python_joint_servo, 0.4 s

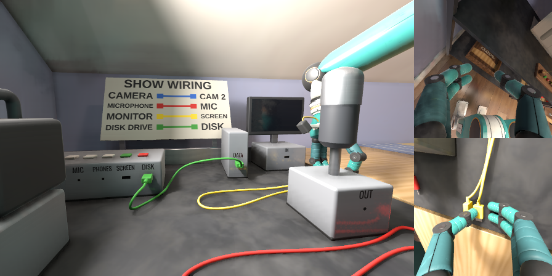R joints 131 91 -122 91 113 -81 17, 449 -447 801, -29 0 -96, 96 -1 -29, 17, tips 0 -18 146, 12 16 146, -12 16 147. L joints -24 27 -16 127 -6 -24 147, 237 236 547, 68 -18 -71, 23 -87 44, 40, tips 0 29 145, 12 -28 146, -12 -28 146. Torso joints 354. Base. Camera 178 -32 936, 93 -35 -12, -35 -94 0
right.servo_j([2.281, 1.594, -2.123, 1.595, 1.980, -1.419, 0.302])
right.gripper.move(0.017)
right.move_thumb(0.000, -0.018, 0.146)
right.move_index(0.012, 0.016, 0.146)
right.move_middle(-0.012, 0.016, 0.147)
left.servo_j([-0.417, 0.475, -0.277, 2.211, -0.108, -0.427, 2.569])
left.gripper.move(0.040)
left.move_thumb(0.000, 0.029, 0.145)
left.move_index(0.012, -0.028, 0.146)
left.move_middle(-0.012, -0.028, 0.146)
torso.move(0.354)
base.move(0.000, 0.000, 0.000)

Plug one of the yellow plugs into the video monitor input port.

right.servo_j([2.309, 1.801, -2.093, 1.852, 1.748, -1.185, 0.433])
right.gripper.move(0.006)
right.move_thumb(0.000, -0.018, 0.145)
right.move_index(0.012, 0.013, 0.147)
right.move_middle(-0.012, 0.013, 0.147)
left.servo_j([-0.413, 0.475, -0.278, 2.213, -0.108, -0.435, 2.569])
left.move_index(0.012, -0.027, 0.146)
left.move_middle(-0.012, -0.028, 0.147)
